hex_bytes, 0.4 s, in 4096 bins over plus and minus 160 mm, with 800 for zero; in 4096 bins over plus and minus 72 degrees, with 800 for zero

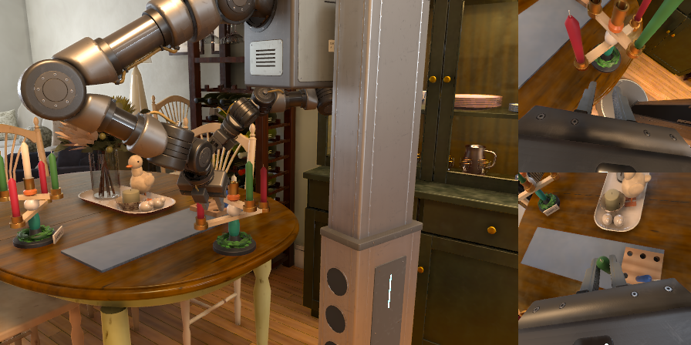R -182 299 1458, -65 74 16, 23 -1 97, 18. L -117 340 1062, 15 76 63, 97 0 -23, 30. Base. Camera 525, 0 23 97, 100 0 0

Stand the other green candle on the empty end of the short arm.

7613EF57A82A8007C9EA4800800800800800800B95800800800
